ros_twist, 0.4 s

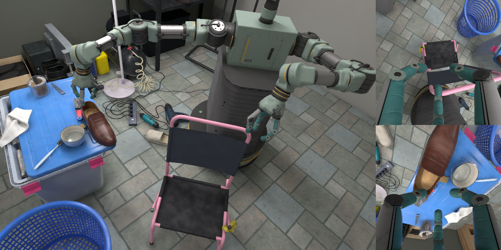R 319 -801 627, 4 -16 -99, 65 -75 15, 53, tips 0 -35 146, 30 17 146, -30 17 146. L 537 -51 775, 32 -28 -90, 23 -91 36, 53, tips 0 35 147, 30 -17 147, -30 -17 147. Camera 1142 -343 1418, -68 4 -73, -6 99 11

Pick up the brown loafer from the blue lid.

right_twist: {linear: {x: 0.000, y: 0.000, z: -0.035}, angular: {x: 0.00, y: 0.00, z: 0.00}}
right_gripper: {position: 0.054}
right_thumb: {thumb_x: 0.000, thumb_y: 0.000, thumb_z: 0.000}
right_index: {index_x: 0.000, index_y: 0.000, index_z: 0.000}
right_middle: {middle_x: 0.000, middle_y: 0.000, middle_z: 0.000}
left_twist: {linear: {x: -0.002, y: -0.001, z: -0.035}, angular: {x: 0.00, y: 0.00, z: 0.00}}
left_gripper: {position: 0.053}
left_thumb: {thumb_x: 0.000, thumb_y: 0.000, thumb_z: 0.000}
left_index: {index_x: 0.000, index_y: 0.000, index_z: 0.000}
left_middle: {middle_x: 0.000, middle_y: 0.000, middle_z: 0.000}
